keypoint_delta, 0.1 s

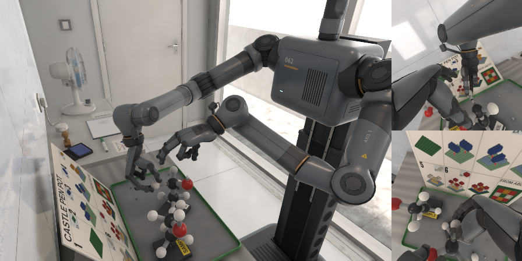R -120 519 621, 73 67 -11, -67 69 -28, 19, tips 17 29 123, 25 64 124, 6 65 124, -14 43 56. L -43 436 643, -37 93 2, 81 31 50, 96, tips 17 13 122, 29 -106 123, 6 -107 125, -13 -41 66. Base. Camera 1481, 1 47 88, 100 -2 0

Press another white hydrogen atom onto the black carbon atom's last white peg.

R505502503489511497509490505t503523492i499490497m500489496r500500500 L500500500t500500500i500499500m500500500r500500500 B500500500
